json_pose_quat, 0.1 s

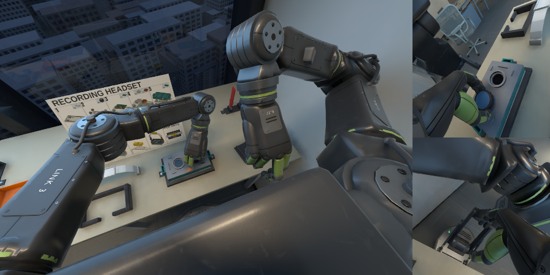R 181 -189 313, -1 1 -100, -100 0 1, 62, tips 15 8 124, 23 85 125, 6 85 125, -10 40 66, -21 39 60. L 345 -63 75, 1 0 -100, 82 -57 1, 43, tips 15 -16 124, 23 -74 125, 6 -74 125, -10 -43 56, -22 -42 51. Base. Head -20 58. Camera 88 -26 623, 50 -18 -85, -34 -94 0
{"right": {"position": [0.181, -0.189, 0.313], "rotation": [0.003, 0.707, -0.707, -0.006], "gripper": 0.062, "thumb": [0.015, 0.008, 0.124], "index": [0.023, 0.085, 0.125], "middle": [0.006, 0.085, 0.125], "ring": [-0.010, 0.040, 0.066], "little": [-0.021, 0.039, 0.060]}, "left": {"position": [0.345, -0.063, 0.075], "rotation": [0.002, 0.886, 0.464, 0.004], "gripper": 0.043, "thumb": [0.015, -0.016, 0.124], "index": [0.023, -0.074, 0.125], "middle": [0.006, -0.074, 0.125], "ring": [-0.010, -0.043, 0.056], "little": [-0.022, -0.042, 0.051]}, "base": [0.000, 0.000, 0.000], "head": [-0.347, 1.010]}

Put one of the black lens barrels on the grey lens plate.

{"right": {"position": [0.181, -0.188, 0.313], "index": [0.023, 0.084, 0.125], "little": [-0.021, 0.039, 0.059]}, "left": {"position": [0.344, -0.062, 0.074], "rotation": [-0.004, 0.971, 0.240, 0.004], "gripper": 0.028, "thumb": [0.014, -0.029, 0.122], "index": [0.022, -0.068, 0.124], "middle": [0.006, -0.068, 0.124], "ring": [-0.011, -0.042, 0.057]}}
